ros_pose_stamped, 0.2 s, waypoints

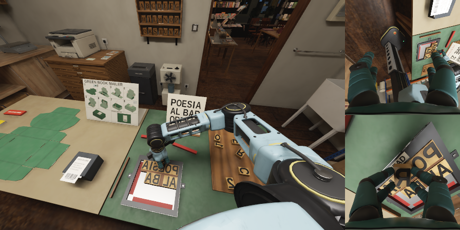R 389 -85 71, 0 -1 -100, -98 -20 0, 31, tips 19 -23 131, 19 24 131, -19 24 131, -19 -23 131. L 245 433 349, 0 -39 -92, 72 -64 27, 112, tips 19 66 131, 19 -66 131, -19 -66 131, -19 66 131. Base. Camera 127 -33 654, 65 -30 -70, -42 -91 0
right_pose: {position: {x: 0.3890, y: -0.0854, z: 0.0708}, orientation: {x: 0.775, y: -0.632, z: 0.001, w: 0.004}}
right_gripper: {position: 0.0308}
right_thumb: {thumb_x: 0.0185, thumb_y: -0.0234, thumb_z: 0.1307}
right_index: {index_x: 0.0186, index_y: 0.0236, index_z: 0.1307}
right_middle: {middle_x: -0.0186, middle_y: 0.0236, middle_z: 0.1306}
right_ring: {ring_x: -0.0186, ring_y: -0.0235, ring_z: 0.1310}
left_pose: {position: {x: 0.2453, y: 0.4335, z: 0.3491}, orientation: {x: 0.902, y: 0.382, z: -0.079, w: 0.182}}
left_gripper: {position: 0.1117}
left_thumb: {thumb_x: 0.0186, thumb_y: 0.0661, thumb_z: 0.1310}
left_index: {index_x: 0.0186, index_y: -0.0661, index_z: 0.1310}
left_middle: {middle_x: -0.0186, middle_y: -0.0661, middle_z: 0.1310}
left_ring: {ring_x: -0.0186, ring_y: 0.0661, ring_z: 0.1310}
base: {forward: 0.0000, left: 0.0000, turn_left: 0.000}

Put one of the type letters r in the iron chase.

right_pose: {position: {x: 0.3807, y: -0.0010, z: 0.0674}, orientation: {x: 0.907, y: -0.422, z: 0.000, w: 0.000}}
right_gripper: {position: 0.0164}
right_thumb: {thumb_x: 0.0185, thumb_y: -0.0137, thumb_z: 0.1281}
right_index: {index_x: 0.0186, index_y: 0.0097, index_z: 0.1262}
right_middle: {middle_x: -0.0186, middle_y: 0.0101, middle_z: 0.1263}
right_ring: {ring_x: -0.0186, ring_y: -0.0090, ring_z: 0.1266}
left_pose: {position: {x: 0.2452, y: 0.4336, z: 0.3490}, orientation: {x: 0.904, y: 0.378, z: -0.079, w: 0.184}}
base: {forward: 0.0003, left: -0.0006, turn_left: 0.001}
